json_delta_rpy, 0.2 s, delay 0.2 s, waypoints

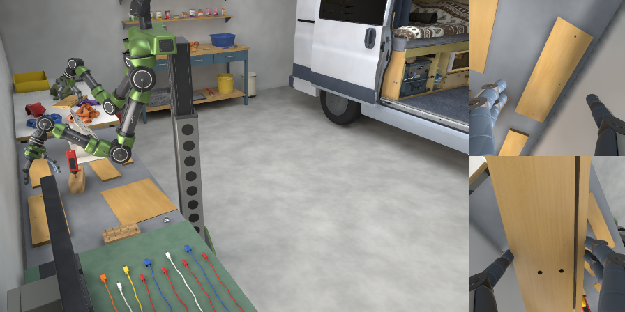R 527 -542 350, 2 4 -100, -97 26 -1, 103, tips 0 -58 145, 12 61 147, -12 61 147. L 577 271 238, -3 4 -100, 82 57 -1, 125, tips 0 72 145, 12 -70 147, -12 -71 146. Base. Camera 118 1951 1045, -23 -87 -43, -97 26 -1

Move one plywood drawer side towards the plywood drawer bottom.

{"right": {"position": {"x": -0.4, "y": 0.1, "z": 1.2}, "rotation": {"roll": 0.2, "pitch": -0.2, "yaw": 0.4}, "grip": 0.70, "thumb": {"thumb_x": 0.0, "thumb_y": 53.1, "thumb_z": -9.7}, "index": {"index_x": 0.0, "index_y": -47.9, "index_z": -3.0}, "middle": {"middle_x": 0.0, "middle_y": -46.1, "middle_z": -3.0}}, "left": {"position": {"x": -0.4, "y": 0.0, "z": -0.1}, "rotation": {"roll": 0.8, "pitch": 0.0, "yaw": 0.0}, "thumb": {"thumb_x": 0.0, "thumb_y": -0.1, "thumb_z": 0.1}, "index": {"index_x": 0.0, "index_y": 0.4, "index_z": 0.1}, "middle": {"middle_x": 0.0, "middle_y": 0.1, "middle_z": 0.1}}, "base": {"forward": -68.7, "left": 103.6, "turn_left": 10.7}}
